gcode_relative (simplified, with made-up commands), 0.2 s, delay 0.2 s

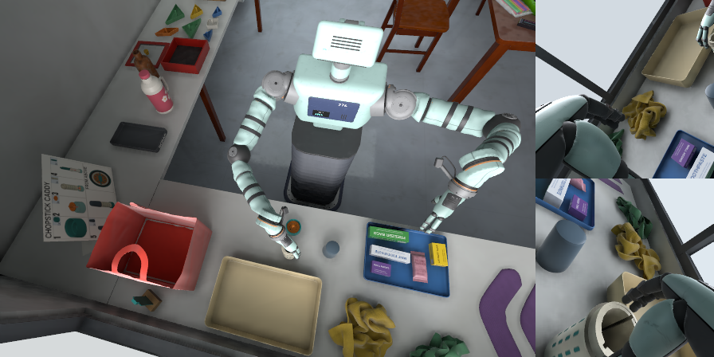R 613 -54 139, 0 0 -100, 58 82 0, 72, tips 12 -3 105, 18 82 105, 3 81 105. L 465 342 394, 0 0 -100, -96 29 0, 81, tips 13 10 103, 18 -89 104, 3 -90 105. Base. Camera 789 -21 1183, -39 -17 -91, -24 97 -7

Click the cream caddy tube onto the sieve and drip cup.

T1 G91 G1 X0.0 Y0.0 Z0.0 A0.0 B0.0 C0.0 S59.5
T1 M100 (thumb) 1.9 11.4 0.0
T1 M100 (index) 0.1 -8.9 0.5
T1 M100 (middle) 0.0 -9.2 0.0
